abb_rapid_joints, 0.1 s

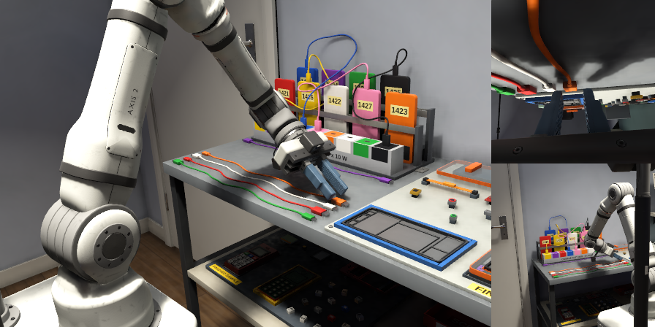R joints -5 21 121 -58 70 -41, 473 -141 804, -10 -82 -57, 99 -12 -1, 23. Torso joints 266. Base. Camera -181 -621 1152, 63 70 -34, 72 -69 -7
MoveAbsJ [-5.4,20.6,120.7,-58.4,70.4,-41.0], vmax, fine, tool0;
g_MoveTo 23.4;
Set_torso [265.6];
Set_base [0.0,0.0,0.0];

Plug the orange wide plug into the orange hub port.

MoveAbsJ [-4.7,21.5,121.2,-59.3,69.4,-39.9], vmax, fine, tool0;
Set_base [0.1,0.0,0.0];
